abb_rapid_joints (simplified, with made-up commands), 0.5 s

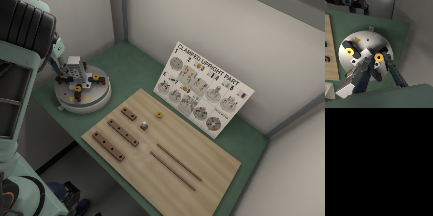R joints -14 48 48 89 -39 61 -131, 415 391 152, 0 0 -100, -40 92 0, 29. Torso joints 441. Base. Camera 203 -291 821, 48 27 -83, 64 -76 12
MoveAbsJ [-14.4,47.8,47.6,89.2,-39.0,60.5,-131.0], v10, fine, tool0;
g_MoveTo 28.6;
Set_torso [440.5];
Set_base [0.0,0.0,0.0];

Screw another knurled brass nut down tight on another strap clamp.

MoveAbsJ [-14.6,48.4,47.1,89.5,-39.5,59.6,-130.6], v20, fine, tool0;
g_MoveTo 0.0;
